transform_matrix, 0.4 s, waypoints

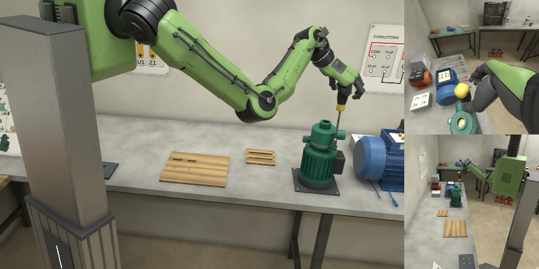R 605 -494 382, 55 1 -83, -9 -99 -8, 56, tips 15 11 124, 23 82 125, 6 82 125, -10 40 66. Base. Camera -530 -760 767, 72 52 -46, 60 -80 2
matrix: 0.828 -0.093 0.553 0.605 -0.120 -0.993 0.012 -0.494 0.548 -0.076 -0.833 0.382; gripper: 0.056; thumb: 0.015 0.011 0.124; index: 0.023 0.082 0.125; middle: 0.006 0.082 0.125; ring: -0.010 0.040 0.066
base: 0.000 0.000 0.000

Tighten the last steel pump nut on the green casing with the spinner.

matrix: 0.939 0.253 0.233 0.616 0.244 -0.967 0.067 -0.486 0.242 -0.006 -0.970 0.385; index: 0.023 0.083 0.125; middle: 0.006 0.083 0.125
